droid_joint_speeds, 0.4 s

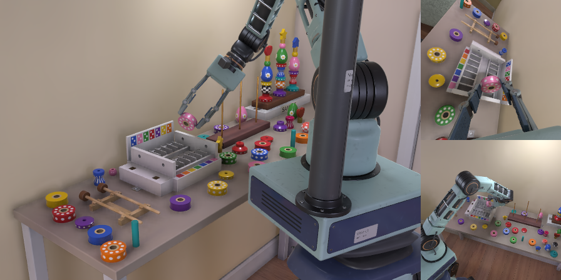R joints 16 43 2 93 47 60 -12, 575 50 155, 8 65 -76, 50 63 59, 51. Torso joints 379. Base. Camera -613 630 591, 82 -44 -36, -47 -88 1

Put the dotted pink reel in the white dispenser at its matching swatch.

[-0.14, 0.12, -0.04, -0.14, 0.03, 0.28, 0.70, 0.67, 0.000, 0.000, 0.000, 0.000]
